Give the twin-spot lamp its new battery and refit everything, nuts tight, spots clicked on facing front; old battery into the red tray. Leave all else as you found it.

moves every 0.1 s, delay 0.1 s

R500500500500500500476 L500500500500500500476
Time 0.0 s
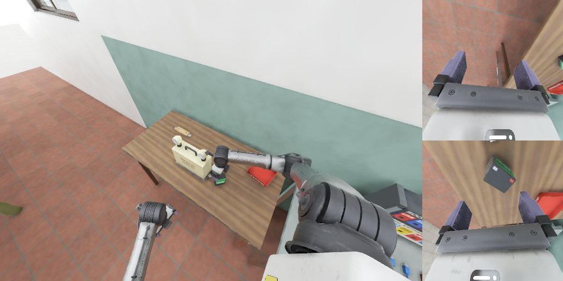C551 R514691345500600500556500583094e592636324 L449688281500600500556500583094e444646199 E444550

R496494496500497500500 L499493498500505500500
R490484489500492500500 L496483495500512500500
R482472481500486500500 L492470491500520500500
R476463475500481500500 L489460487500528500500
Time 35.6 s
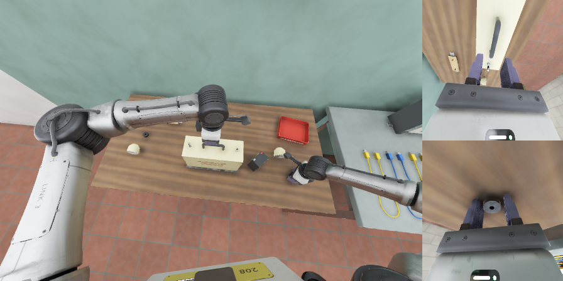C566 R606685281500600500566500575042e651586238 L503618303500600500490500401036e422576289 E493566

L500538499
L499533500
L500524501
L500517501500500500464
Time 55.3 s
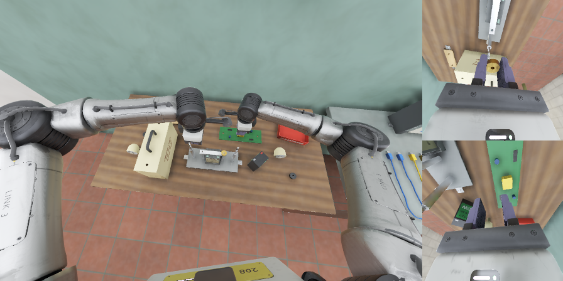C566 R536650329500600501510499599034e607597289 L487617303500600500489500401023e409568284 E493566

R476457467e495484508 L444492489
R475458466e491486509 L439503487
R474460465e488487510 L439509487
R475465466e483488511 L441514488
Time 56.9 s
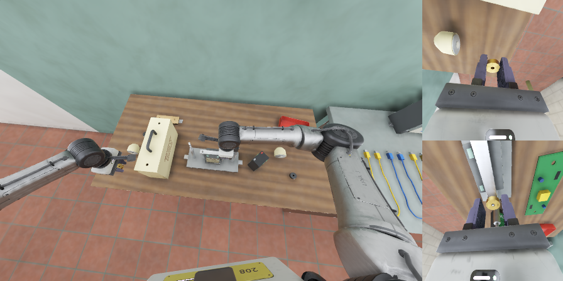C566 R516654302500600500511500599034e597603292 L401658286500600499489499401023e357578225 E493566

L491556499
L496546499
L499534500
L500523500
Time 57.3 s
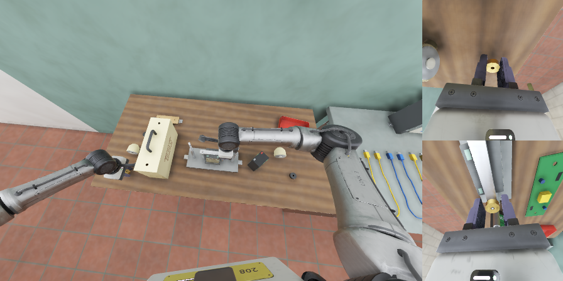C566 R516656302500600500510500599034e597604291 L397680285500600499489499401023e359587228 E493566

L500516500500500500513
L500508500
Le501499503
hold
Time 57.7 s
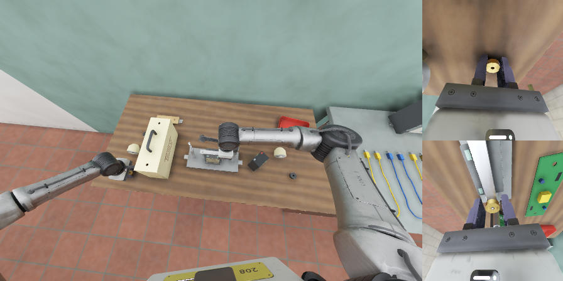C566 R516656302500600500510500599034e597604291 L397685285500600500489500401023e361591231 E493566

hold
hold
hold
hold
R492499501
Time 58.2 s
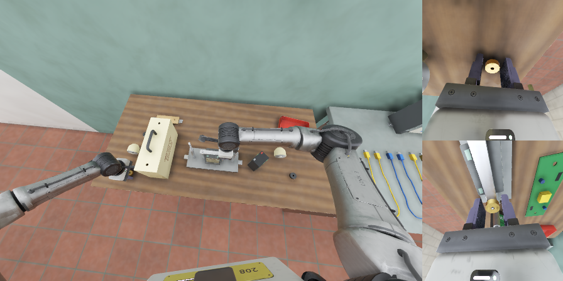C566 R516656302500600500511500599034e597604291 L397686285500600500489500401036e361590231 E493566

R485499502
R488499506
R499500509
R519500505
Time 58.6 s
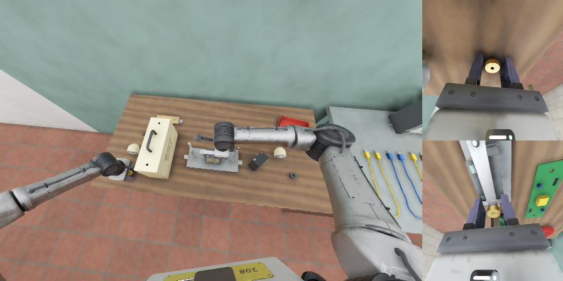C566 R512656303500600500510500599034e593604293 L397685285500600500489500401036e361590231 E493566

R533500500
R527500493e525495491
R508500486e508498497
R480500490500500500500
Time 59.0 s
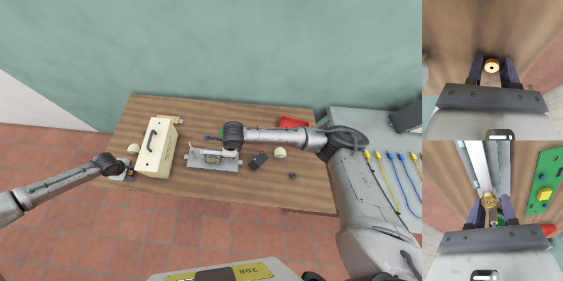C566 R520656302500600500511500599034e601603290 L397686285500600500489500401036e361590231 E493566

R464501498
R470501507 L499500499
R491501513
R520500510
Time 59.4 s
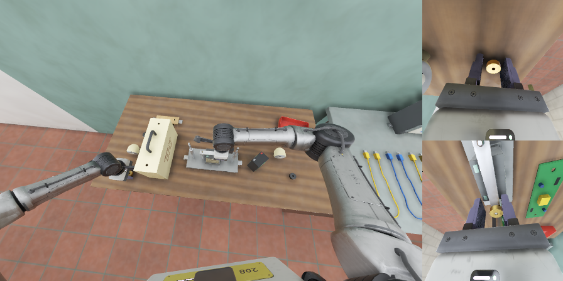C566 R511656302500600500511500599034e592604293 L397686285500600500489500401036e361590231 E493566

R538499501
R531499493
R509499487
R479500489
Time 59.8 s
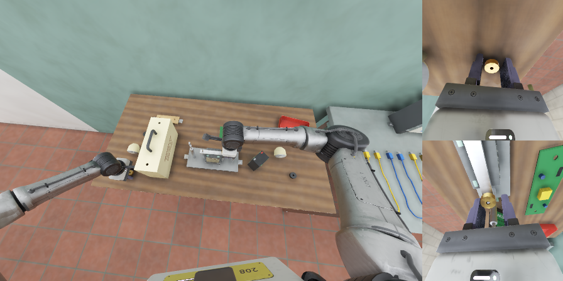C566 R521656302500600500511500599034e601603290 L398686285500600500489500401036e361590231 E493566

R464500498
R471500508
R491501513
R520500510
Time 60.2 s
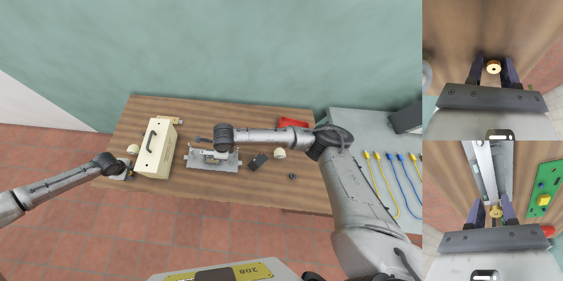C566 R511656302500600500511500599034e592605293 L397686285500600500489500401036e361590231 E493566

R537500501e534492490
R531499492
R510499487
R479500490
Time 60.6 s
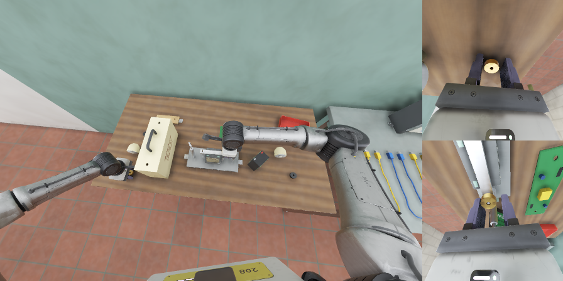C566 R521655302500600500511500599034e601602290 L398685285500600500489500401036e361590231 E493566

R464501497
R470501507
R490501513
R520500510
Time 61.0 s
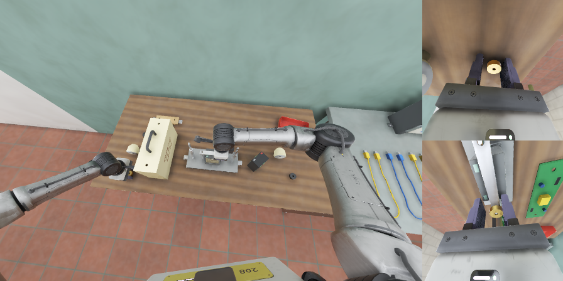C566 R511656302500600500511500599034e592604293 L398685285500600500489500401036e361590231 E493566

R538499501
R531499492
R509499487
R479500490
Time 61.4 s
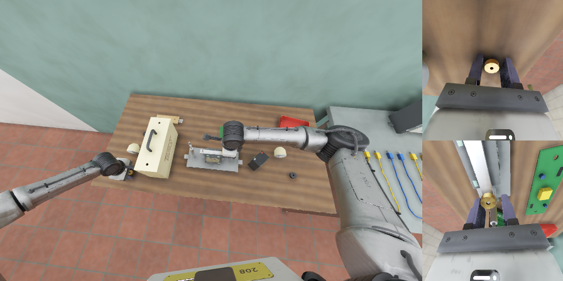C566 R521655302500600500511500599034e601603290 L398685285500600500489500401036e361590231 E493566

R464500498
R470500508
R490500513e491495505
R519500510
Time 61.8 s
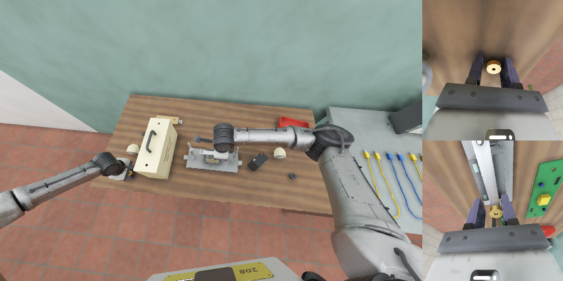C566 R511655302500600500511500599034e592605293 L398685285500600500489500401036e361590231 E493566

R538500501
R531500492
R509500487
R479500490
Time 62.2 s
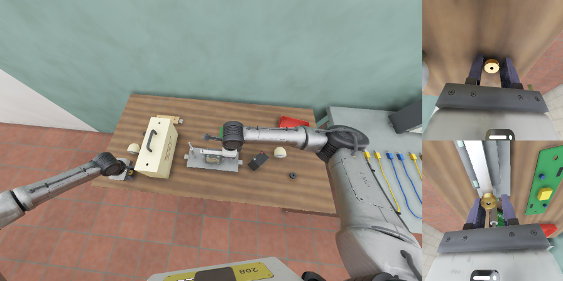C566 R521656302500600500511500599034e601603290 L398686285500600500489500401036e361590231 E493566

R464500498
R470500507
R490500513
R520500510
